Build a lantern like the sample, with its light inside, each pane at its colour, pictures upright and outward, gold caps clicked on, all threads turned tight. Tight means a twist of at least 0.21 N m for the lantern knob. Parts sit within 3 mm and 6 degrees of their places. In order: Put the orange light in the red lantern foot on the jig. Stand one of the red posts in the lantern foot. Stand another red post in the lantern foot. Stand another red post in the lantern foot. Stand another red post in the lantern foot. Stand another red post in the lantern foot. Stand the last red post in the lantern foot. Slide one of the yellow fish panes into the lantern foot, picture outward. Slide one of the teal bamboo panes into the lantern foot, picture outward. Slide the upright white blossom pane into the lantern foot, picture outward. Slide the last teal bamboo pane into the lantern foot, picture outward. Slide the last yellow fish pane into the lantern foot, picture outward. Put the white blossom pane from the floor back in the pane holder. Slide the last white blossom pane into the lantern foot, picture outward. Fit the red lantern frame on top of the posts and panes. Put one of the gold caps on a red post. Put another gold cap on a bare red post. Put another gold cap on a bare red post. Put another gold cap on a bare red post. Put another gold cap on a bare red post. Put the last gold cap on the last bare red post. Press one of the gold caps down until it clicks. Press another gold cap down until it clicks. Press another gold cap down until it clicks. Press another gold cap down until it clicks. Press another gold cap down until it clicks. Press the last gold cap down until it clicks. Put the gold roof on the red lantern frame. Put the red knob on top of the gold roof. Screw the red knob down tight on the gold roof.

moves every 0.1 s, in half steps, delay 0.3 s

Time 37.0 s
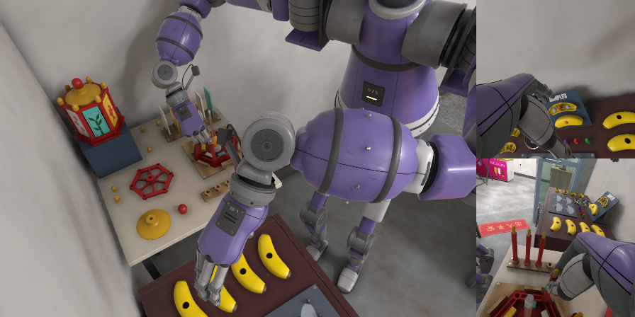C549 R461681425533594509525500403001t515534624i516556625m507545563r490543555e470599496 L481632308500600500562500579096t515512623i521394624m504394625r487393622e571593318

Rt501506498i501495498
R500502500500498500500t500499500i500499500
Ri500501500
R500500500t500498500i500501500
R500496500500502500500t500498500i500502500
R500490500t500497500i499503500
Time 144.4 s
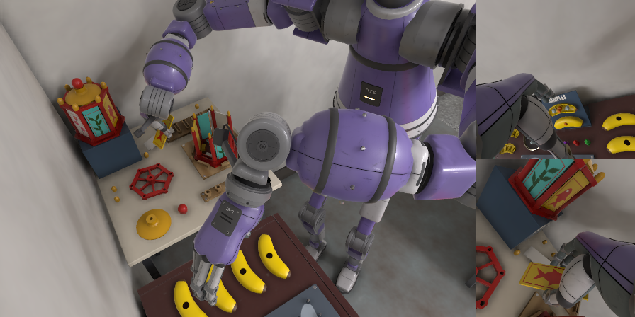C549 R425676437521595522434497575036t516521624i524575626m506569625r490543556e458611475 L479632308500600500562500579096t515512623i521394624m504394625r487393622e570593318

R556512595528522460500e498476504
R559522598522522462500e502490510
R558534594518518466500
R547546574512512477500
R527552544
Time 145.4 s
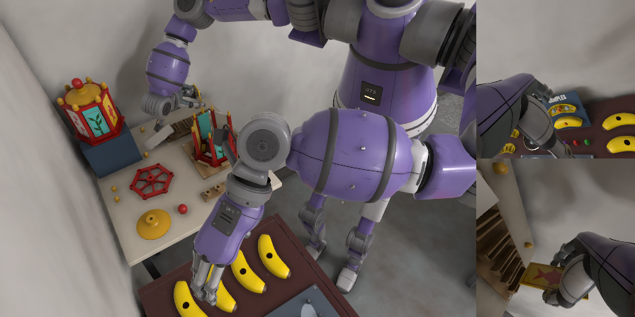C549 R448688481573557536458496591036t516521624i524575626m506569625r490543556e459607479 L479633308500600500562500579096t515512623i521394624m504394625r487393622e570593318

R501504498499498502500
R502508496497494501500
R502510496497494501500
R501512498
R500512500499498502500
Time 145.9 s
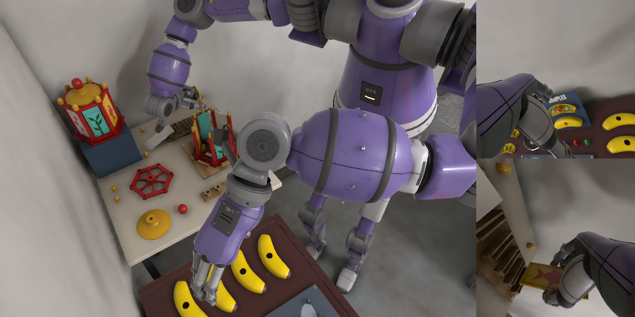C549 R448689481572558537457496590036t516521624i524575626m506569625r490543556e459607479 L479633308500600500562500579096t515512623i521394624m504394625r487393622e570593318

R500512500
R500512500
R500512500
R500512500
R500512500
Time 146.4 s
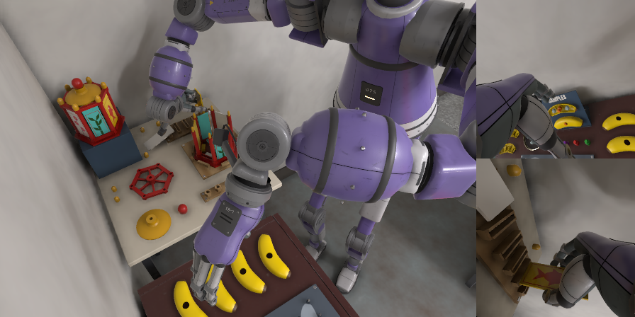C549 R448692480571559538454497589036t516521624i524575626m506569625r490543556e459608478 L479632308500600500562500579096t515512623i521394624m504394625r487393622e570593318

R500508500
hold
Rt501510498i499490498m501500500
hold
Ri499491498
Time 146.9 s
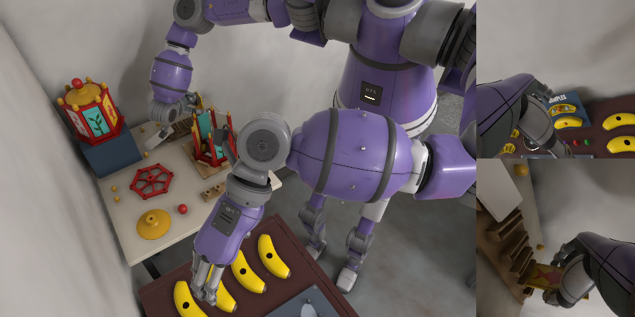C549 R448695480571559538454497589036t515521624i524575626m506569625r490543556e459610476 L479632308500600500562500579096t515512623i521394624m504394625r487393622e570593318

Rt500504499i500496499
Rt501500500i500501500m499500500
R500500500500498500500t500499500m499501500
Rt500498500i500502500m500502500
Rt500498500i500502500m500503500
Rt500496500i500504500m500504500
Rt500491500i500508500m500512500r500498504
Ri500506500m500511500r500499505
R498498499i500502500r500499505
R494498498500502500500m500503500r500499506
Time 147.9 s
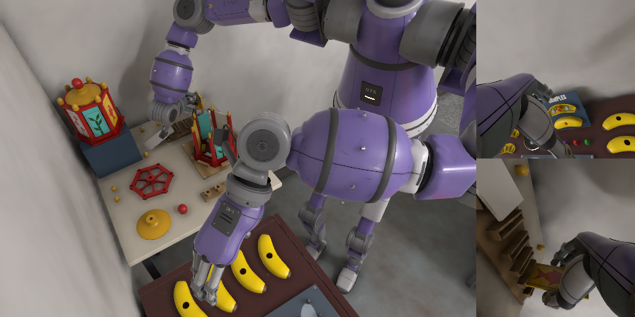C549 R448695480570559539454497589043t515518624i524579625m506572625r490543556e459610476 L479633308500600500562500579096t515512623i521394624m504394625r487393622e570593318

R480492490
R465486479r500499504
R450488468490498518500
R440496462476494542500
R433504459465490559500
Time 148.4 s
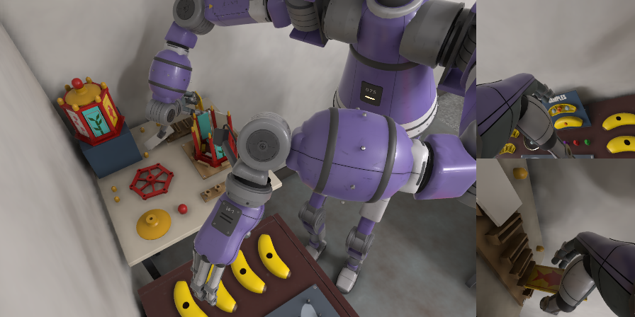C549 R446694479571559538455497589059t515510624i524584625m506583625r490541564e458610475 L479632308500600500562500579096t515512623i521394624m504394625r487393622e570593318

R428512455460488566500
R427518452457488567500
R428522455455490566500
R434522460458490558500
R447520467463490547500
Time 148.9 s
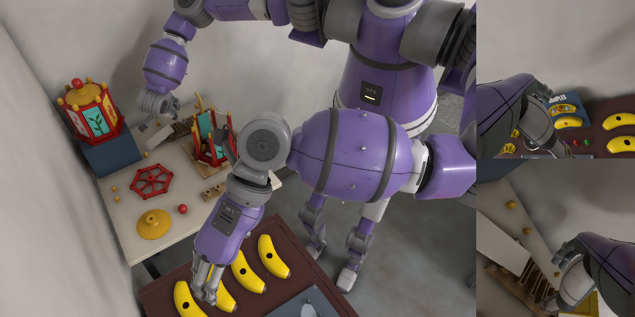C549 R428695469540588525450498586059t515510624i524584625m506583625r490540566e460605480 L479632308500600500562500579096t515512623i521394624m504394625r487393622e570593318

R468514478476494531500
R486508492489498515500
R498502499
hold
hold
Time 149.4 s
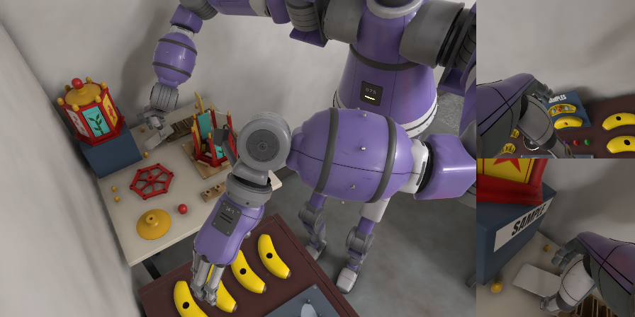C549 R411700458493600494443501582059t515510624i524584625m506583625r490540566e463604486 L479633308500600500562500579096t515512623i521394624m504394625r487393622e570593318

hold
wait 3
R501510503498500499500
R501518503
R502522501
R501520498
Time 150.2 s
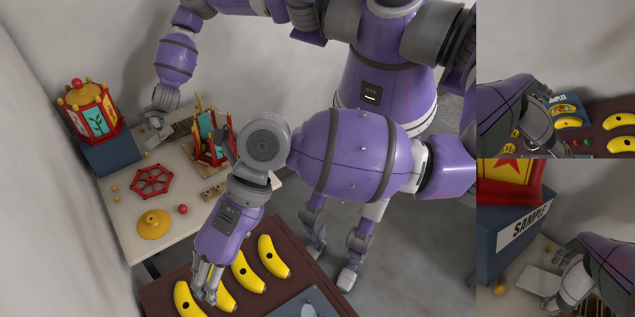C549 R411700458492599493443501582059t515510624i524584625m506583625r490540566e463604486 L479632308500600500562500579096t515512623i521394624m504394625r487393622e570593318

R500518500
R500512500
R500506500
hold
hold
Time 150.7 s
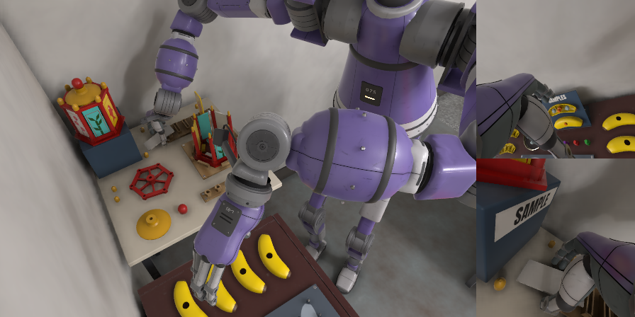C549 R411706458492599493443502582059t515510624i524584625m506583625r490540566e462606484 L479633308500600500562500579096t515512623i521394624m504394625r487393622e570593318

hold
hold
hold
R499500497
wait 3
R500498500500498500500t500506500i500495500m500495500
hold
R500500500t500506500i500495500m500495500
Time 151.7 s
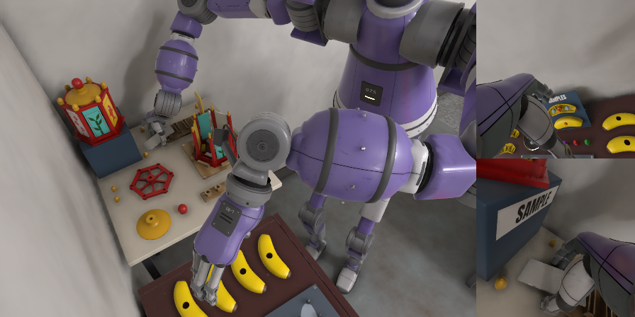C549 R411706458492599492443502582059t515510624i524584625m506583625r490540566e462606484 L479633308500600500562500579096t515512623i521394624m504394625r487393622e570593318

Rt500504500i500495500m500495500
Rt500504500i500495500m500495500
Ri500495500m500495500
Rt500503500i500495500m500495500
Rt500499500i499500500m500495500
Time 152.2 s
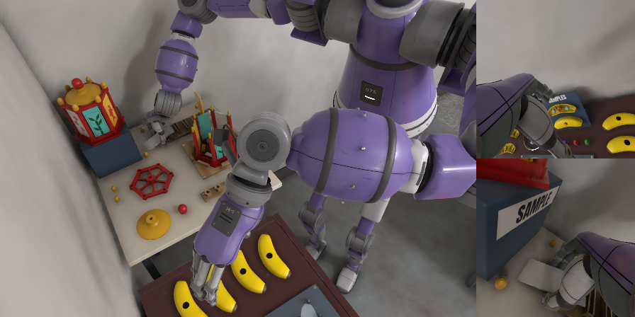C549 R411706458492599492442502582045t515517624i524577626m506576625r490540566e462606484 L479633308500600500562500579096t515512623i521394624m504394625r487393622e570593318

R500498500t500503500i500498500m500499500
R500496500t500508499i500497499m500499499r500500499
R500490500t501513498i500494499m500497499r500500497
R500482500
R500476500t501512499i499492499m500495499r500500497
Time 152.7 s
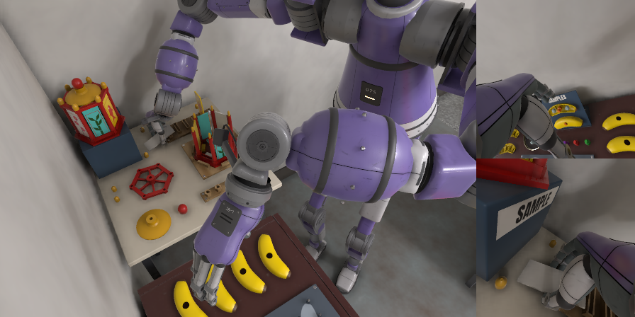C549 R411706458492599492442502582042t515516624i524574626m506572626r490540566e462606484 L479633308500600500562500579096t515512623i521394624m504394625r487393622e570593318

R501474503500502500500i499490498r500500497
R502482501
R500492500t502511498r500500497
hold
Rt503512498m500499500r500501497
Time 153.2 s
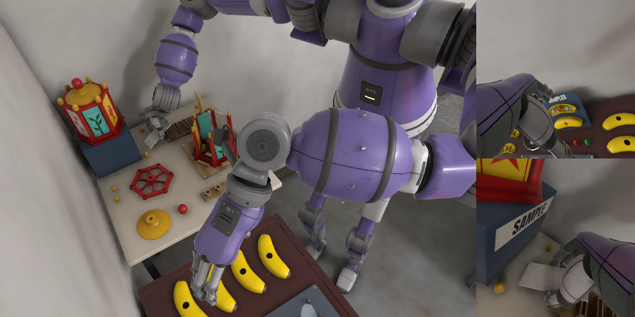C549 R411700458492599492443502582037t514520624i524574626m506569625r490541561e463604487 L479632308500600500562500579096t515512623i521394624m504394625r487393622e570593318

R500498500
R500486500
R500470500502500496500r500501498
R505454504516506476500
R514444512535514454500
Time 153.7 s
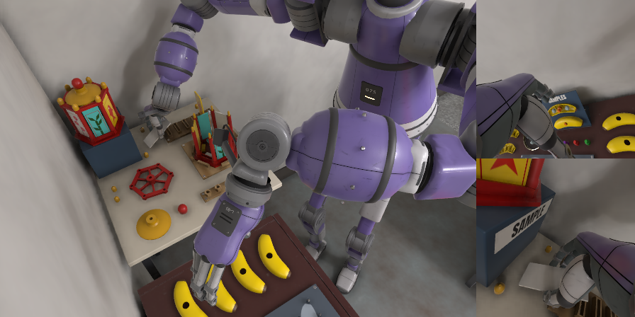C549 R411699458492599492443502582037t515520624i525574625m506569625r490541557e463603487 L479633308500600500562500579096t515512623i521394624m504394625r487393622e570593318

R533458520543516440500
R549474529543518433500
R556492537542518431500
R557504539537518431500
R552512537533516438500
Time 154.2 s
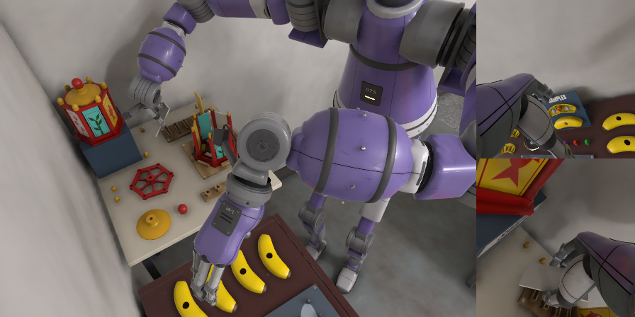C549 R417688462526595515451500587037t515520624i525574625m506569625r490542556e461603483 L479633308500600500562500579096t515512623i521394624m504394625r487393622e570593318

R542514530526514448500
R525508517515508469500
Rt504512498i498490499r500501500
hold
hold
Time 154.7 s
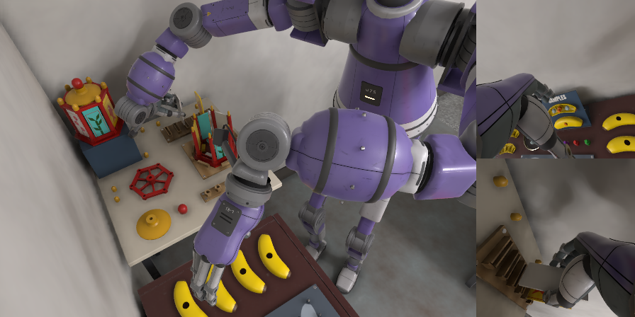C549 R432688472574560530464497593037t515520624i525574625m506569625r490542556e456614467 L479633308500600500562500579096t515512623i521394624m504394625r487393622e570593318

hold
hold
R500502500498494499500
R503504499496488498500t501512498i498489498m501500500e500488506
R503506499496486500500
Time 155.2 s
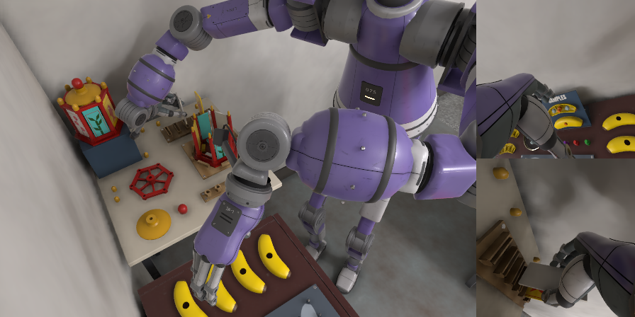C549 R433688472575559531464497593037t517520625i524574626m506569625r490543556e456615466 L479633308500600500562500579096t515512623i521394624m504394625r487393622e570593318

R501508498497488501500
hold
R500502500
hold
R502500501498500499500
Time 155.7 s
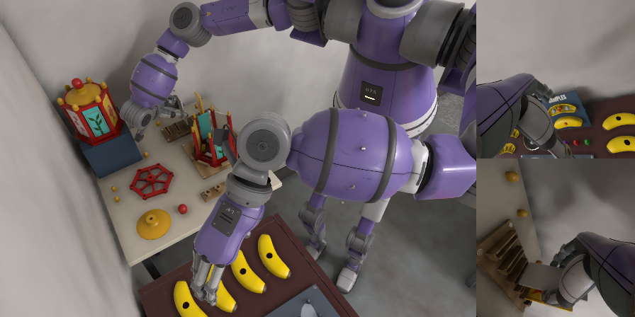C549 R433690472572559536455499589037t516520624i523574626m507569625r490543556e456613467 L479633308500600500562500579096t515512623i521394624m504394625r487393622e570593318

hold
R500500500
hold
R500504500502502501500t500511498i499489498
R500506500501502503500
R500510500
R500510500
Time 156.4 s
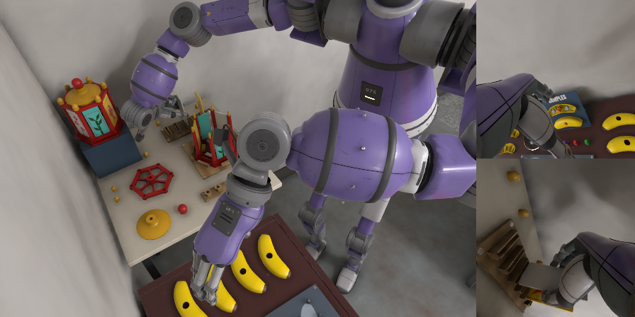C549 R433690472572559536455500589037t516520624i523574626m507569625r490543556e456613467 L479632308500600500562500579096t515512623i521394624m504394625r487393622e570593318

R500512500
R500514500
R500514500t504511498
R501514498t506510498i499491498
hold
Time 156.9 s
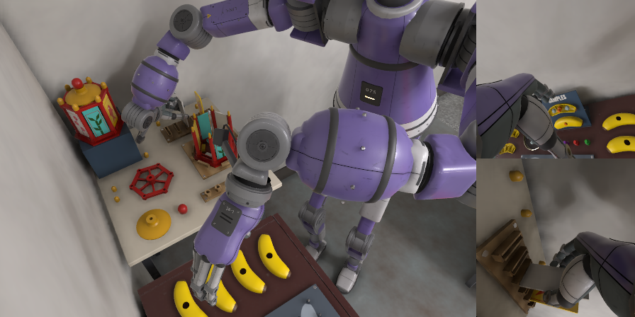C549 R433692472572560536456499590037t513520624i524574626m507569625r490543556e456615466 L479632308500600500562500579096t515512623i521394624m504394625r487393622e570593318

Rm499497499
hold
hold
R502498496
R502490496t507508499i499489498
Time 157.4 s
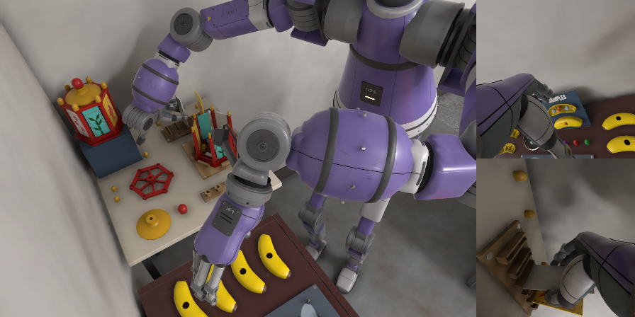C549 R433694472572560536456499590036t513522624i523576626m506571625r490543556e456616465 L479633308500600500562500579096t515512623i521394624m504394625r487393622e570593318

R501484498
R500484500t504509499i499488498
R500490500
R500496500t500511498m501500500
hold
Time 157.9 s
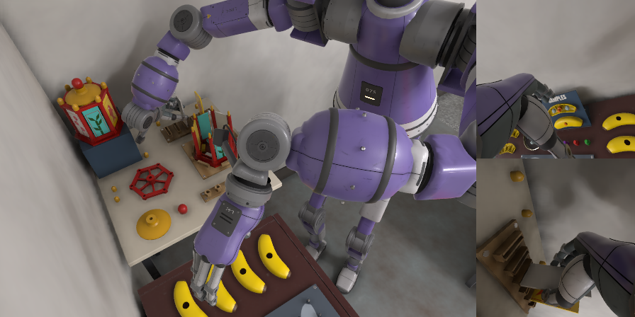C549 R433692472571560536456499590036t518521624i523575625m506569625r490543556e456615466 L479633308500600500562500579096t515512623i521394624m504394625r487393622e570593318

hold
R498500504497498497500
R498502506494494493500t500511498
R498506506
R501508503
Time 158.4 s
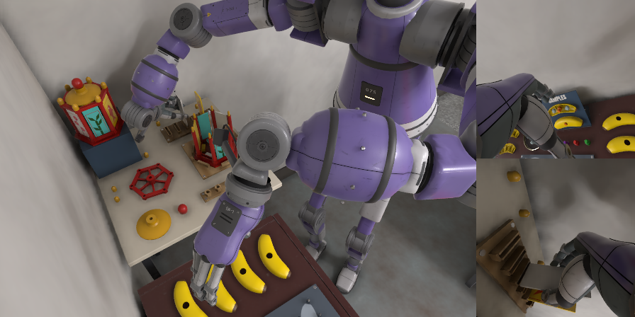C549 R433691472572560536456500590037t517520624i523574625m507569625r490543556e456614467 L479632308500600500562500579096t515512623i521394624m504394625r487393622e570593318

R499508502
R498506504
R498506504
R500508500502500501500
R502508496506500502500
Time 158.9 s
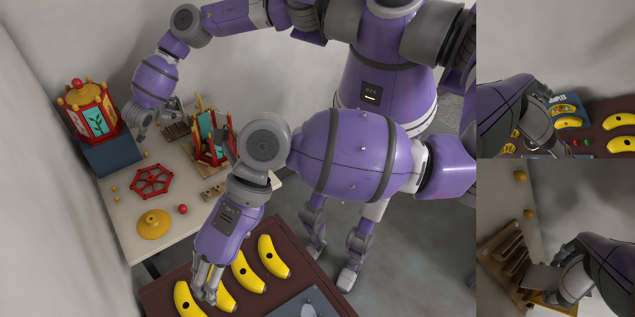C549 R432692473572559536454503589037t516520624i523574625m507569625r490543556e457614467 L479632308500600500562500579096t515512623i521394624m504394625r487393622e570593318

R503508493508500506500
R505510493510500506500
R505510493508500506500t501511498i500490499m499499500
R502506494506500502500
R501502498
